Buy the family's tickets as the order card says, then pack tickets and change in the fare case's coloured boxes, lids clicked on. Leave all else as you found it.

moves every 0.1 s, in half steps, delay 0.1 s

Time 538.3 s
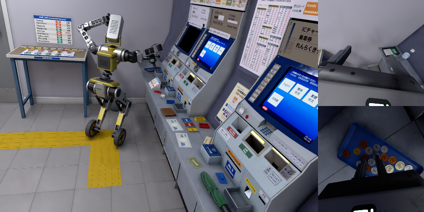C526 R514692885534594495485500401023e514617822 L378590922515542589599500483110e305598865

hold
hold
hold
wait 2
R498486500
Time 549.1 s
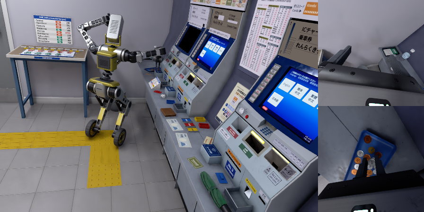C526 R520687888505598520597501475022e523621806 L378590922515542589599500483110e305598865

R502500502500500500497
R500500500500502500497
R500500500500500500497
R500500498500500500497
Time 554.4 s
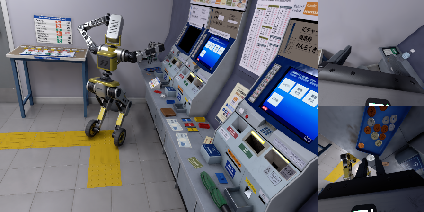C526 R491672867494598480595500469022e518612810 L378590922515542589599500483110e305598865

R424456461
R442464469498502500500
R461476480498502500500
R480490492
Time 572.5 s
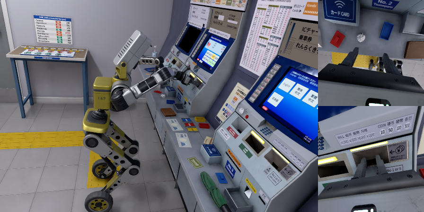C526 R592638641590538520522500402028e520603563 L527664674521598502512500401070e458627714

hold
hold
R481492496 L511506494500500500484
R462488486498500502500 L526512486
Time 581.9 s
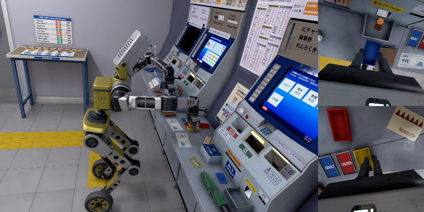C526 R583691559520598505521501402013e529619501 L545670635521598505521500402041e496612693

R500488500
R500470500
R510450508500502500500
R528436525500506500500
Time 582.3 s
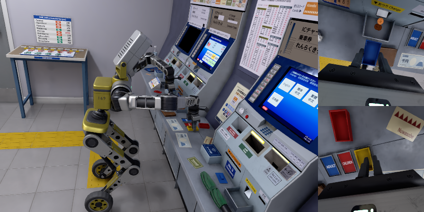C526 R583689559520598505521500402013e528618500 L545670635521598505521500402041e496612693

R550442545500512500500
R566466562500518500500
R574496568500518500540
R573516566500518500540
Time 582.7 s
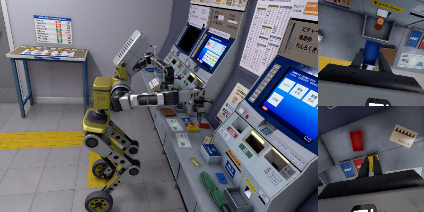C526 R593677567520598503513501401013e532616513 L545670635521598505521500402041e496612693

R555532550500514498536
R526544525
R509536504500502498500
R502518500
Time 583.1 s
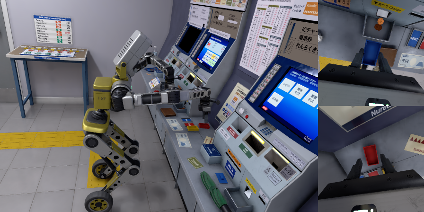C526 R604683578520598501503500400054e536624533 L545670635521598505521500402041e496612693

hold
hold
hold
hold
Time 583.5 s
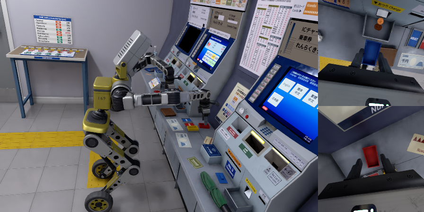C526 R604685578521598501503500400054e536625533 L545670635521598505521500402041e496612693

hold
R502512498
R502524498
R500532498
R500528500
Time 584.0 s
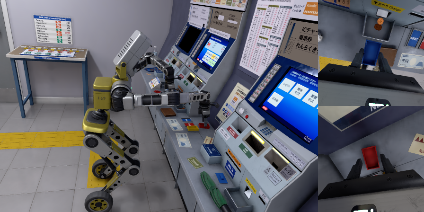C526 R604688577521598501503500400054e536626533 L545670635521598505521500402041e496612693

R500518500
hold
hold
R500500500500500500497
hold
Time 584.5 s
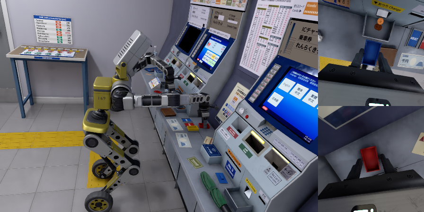C526 R604692577521598501503500400054e536628533 L545670635521598505521500402041e496612693

R500500500500500500497
hold
R500500500500500500497
hold
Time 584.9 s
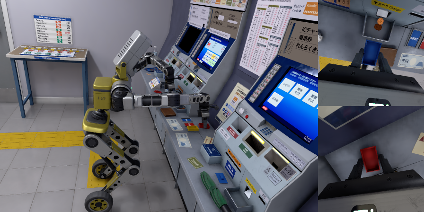C526 R604692577521598501503500400048e536628533 L545670635521598505521500402041e496612693

R500500500500500500497
hold
R500500500500500500497
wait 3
R500482500
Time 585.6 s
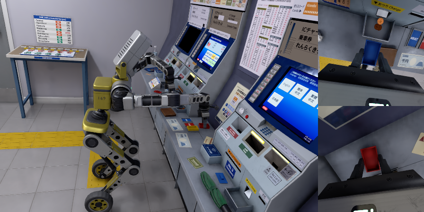C526 R604692577521598501503500400041e536628533 L545670635521598505521500402041e496612693

R496462501
R482440502500496500500e495456487
R462430502500492500500
R435446501500486500500
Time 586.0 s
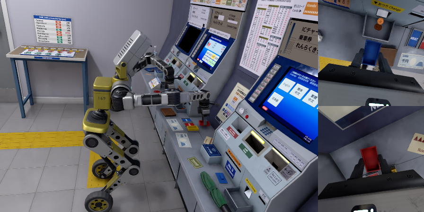C526 R603684578521598501504500400041e536623531 L545670635521598505521500402041e496612693

R413474502500482502500
R407500503500480502500
R413516504500482500500
R443530502500488500500
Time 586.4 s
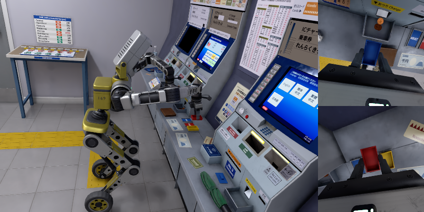C526 R588677578521598503514500401041e532614518 L545670635521598505521500402041e496612693

R478534501
R496524501
hold
hold
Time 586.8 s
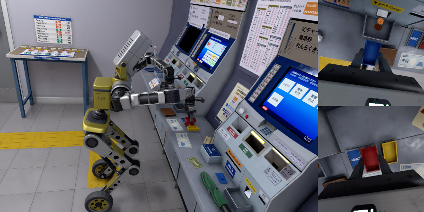C526 R578683578521598505522500402041e532615514 L545670635521598505521500402041e496612693

hold
hold
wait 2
R500514500
R500528500
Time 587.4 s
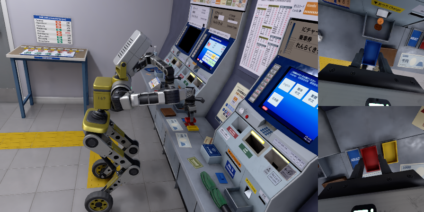C526 R578683578521598505521500402041e532615514 L545670635521598505521500402041e496612693

R500532500
R500528500
R500522500
R500514500
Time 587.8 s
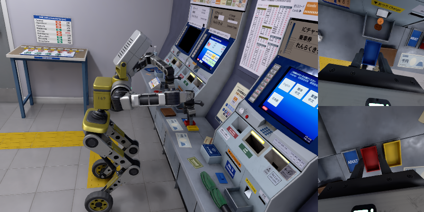C526 R578689578520598505522500402041e533618515 L545670635521598505521500402041e496612693

hold
hold
R500504500498500500506
hold
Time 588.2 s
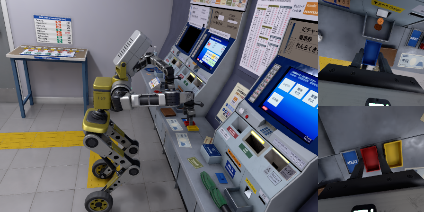C526 R578691578521598505522500402044e533618515 L545670635521598505521500402041e496612693

hold
hold
R500488500 L507500492
R500468500e494478499 L518502478
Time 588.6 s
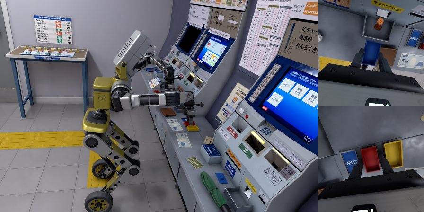C526 R578691578520598504521499402047e533619515 L545670635521598505521500402041e496612693

R493448487 L531506455
R482432465500502500500 L549510432
R471436439 L560510418
R460456418500504502500 L561510413
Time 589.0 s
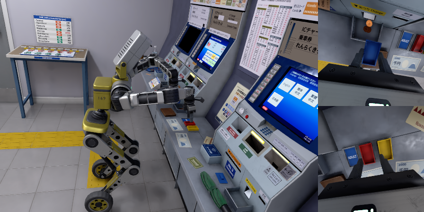C526 R577681575521598504521499402047e530613511 L552672626520598505521500402041e504612685

R454474408500506502500 L561510413e552504409
R451480402 L563512413e547508404
R451480402500504500500 L562518415e541518403
R451478402500504500500 L558526418e535528405
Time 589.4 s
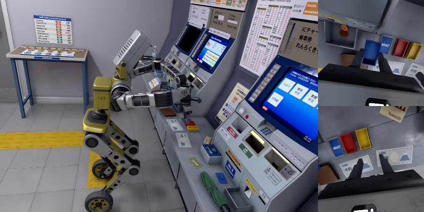C526 R567673556520598504518500402047e520610492 L566674607520598505521501402041e516613665

R451478404500504500500 L544536438e525532425
R453478402498504502500 L524540468e514526460
R451478402498504502500 L509534492
R451478404498504500500
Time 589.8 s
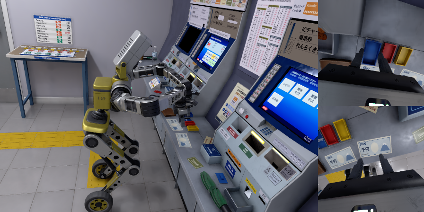C526 R555668532521598504515500401047e505613473 L575682594520598505521500402041e521620649

R458482415500504500500
R468486435
R482492461498502502500
hold
